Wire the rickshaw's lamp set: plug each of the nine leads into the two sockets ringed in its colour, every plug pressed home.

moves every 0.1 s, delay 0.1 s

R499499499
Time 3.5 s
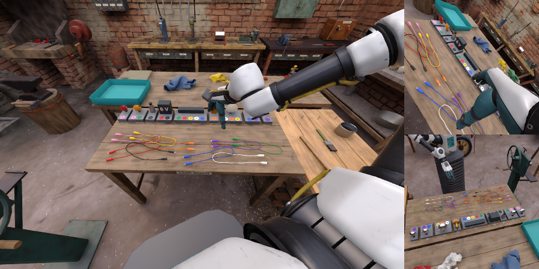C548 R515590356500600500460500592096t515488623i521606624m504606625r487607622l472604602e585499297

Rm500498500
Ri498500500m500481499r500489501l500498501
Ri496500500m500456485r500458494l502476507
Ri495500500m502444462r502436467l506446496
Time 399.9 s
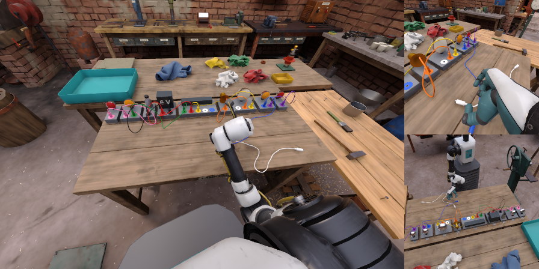C551 R546623362479585548592499540028t516517606i516577607m506543575r490541566l479539559e553631268

hold
hold
hold
hold
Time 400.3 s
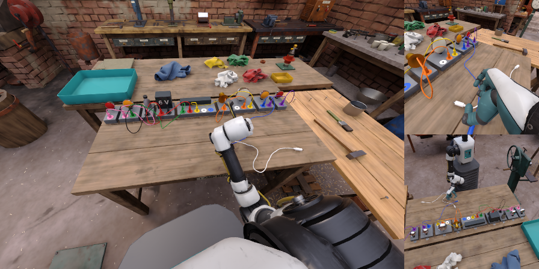C551 R545623362479585548592500540028t516517606i516577607m506543575r490541566l479539559e550631267

hold
hold
hold
R498509503t500502500i500497500
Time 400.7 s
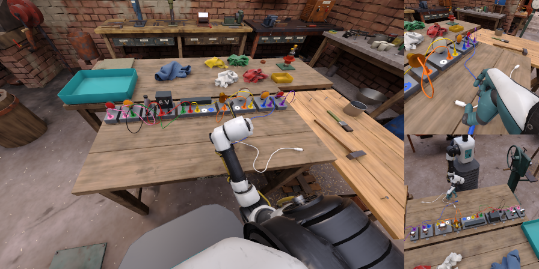C551 R545623362479585548592500540028t516517606i516577607m506543575r490541566l479539559e551631267

R496521507500499500500t501506500
R495531510500498500500t501505499i501495499m500500498r500500499l500500499
R496533511500497500500t501503500i501496500m500500499r500499500l500499500
R496533510t500501500i500496500
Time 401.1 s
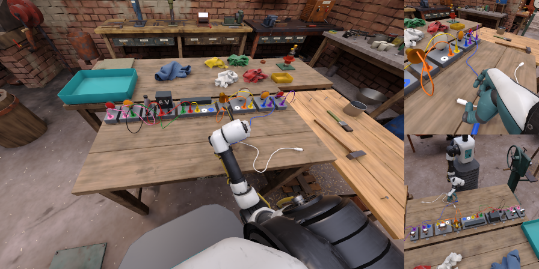C551 R544633365478585548591500542021t517522606i517573607m506543574r490541566l479539559e551632264

R496529508i500496501m500500501l500500501
R496525506t500501500i500496500
R498519504t500503500i500497500
R499513503501499500500t500504500
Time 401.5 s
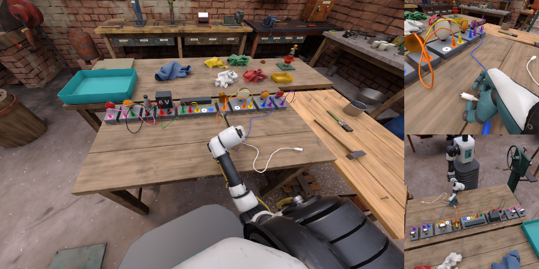C551 R542644369478585547590500543018t517523606i517568608m506543574r490540566l478539560e550632262

R499509501t501505499i501495499m500500499r500501499l501500499
R499504500t501511496i502488495m500500497r500500497l501500497
Rt500502499i500497499m500501500r500501500l501500500
Rt500498501i499504501m500500501r500500501l500500501
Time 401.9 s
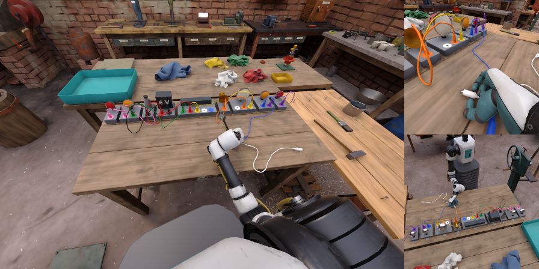C551 R542648370478585548590499544005t517532604i519560605m506543572r490540564l479539558e550632262

Ri499508503
R498501500499501501500l500500502
R498500500496501499500l500500501
R499499499492500497500
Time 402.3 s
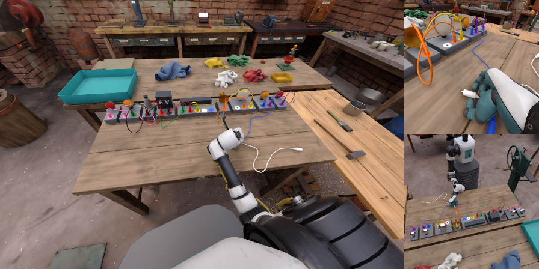C551 R542648370478586547590499544012t517528606i518566607m506543574r490540566l479539559e550632262

R499499500491500496500
R499499500492500496500
R498499500495500498500
R499500499
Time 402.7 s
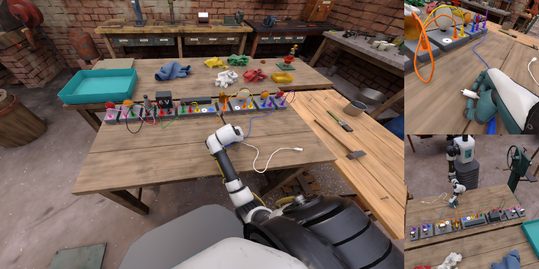C551 R542648369483592536590500544013t518528606i518567607m506543574r490540566l479539560e546631267

hold
Rt500499501
Ri499500500
Rt499499501
Rt500504501i500495501
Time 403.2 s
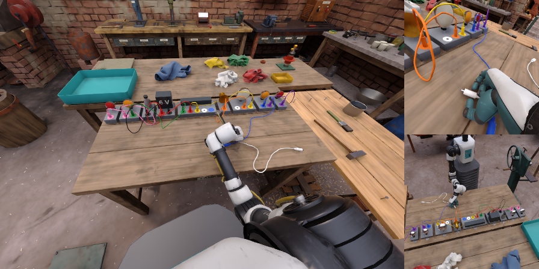C551 R542648369483592535590500544012t518528606i517567607m506543574r490540566l479539560e547631268

hold
hold
Rt500503500i501495500
Ri501495500
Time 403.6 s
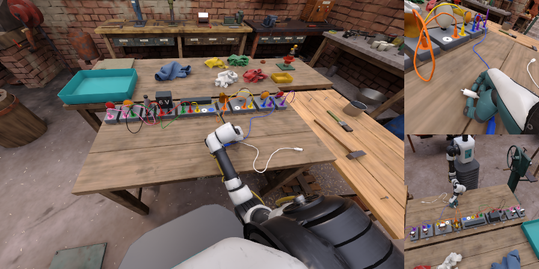C551 R542648369483592535590500544007t518531607i518562608m506543574r490540566l479539560e547631268

Rt499502500i500495500
R499500499t499503500i500495500
Rt499500499i500498499l500500499
Rt500502498i501497498m500500497r500500497l500500497
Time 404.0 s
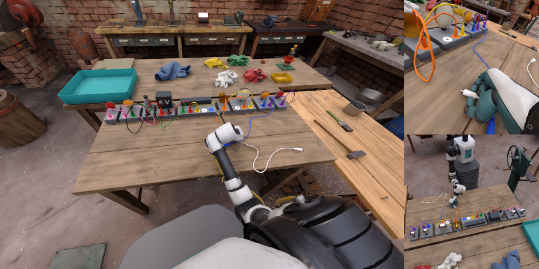C551 R542648369483592535590500544003t518533607i518558608m506543574r490540566l479539560e547631268

hold
Rt500504498i500496498m500500497r500500497
Rt500503499i500496499m500500497r500500497l501501497
hold
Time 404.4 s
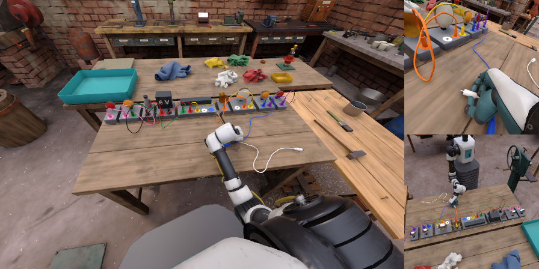C551 R542648369483592535590500544002t518533606i519558607m507543571r490540563l479539557e546631268

Rm500500497r500500497
Rm500500497r500500497l500500498
R499498499t500504498i501495498m500500497r500501498
R500492501500499500500t501508496i502491495m500501498l500501498
